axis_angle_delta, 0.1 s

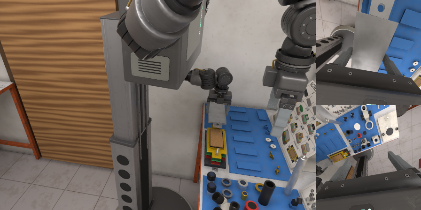R 380 -240 481, 0 0 -100, 0 -100 0, 110. L 233 310 116, -1 1 -100, 99 15 0, 88. Base. Camera 267 -738 775, -28 80 -53, 94 34 1

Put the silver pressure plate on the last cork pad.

right position: 0.0 0.0 0.0
left position: 0.9 -5.8 0.1; rotation: -0.87 -0.42 -0.28 0.5; gripper: 7.8
base: 0.0 0.0 0.0
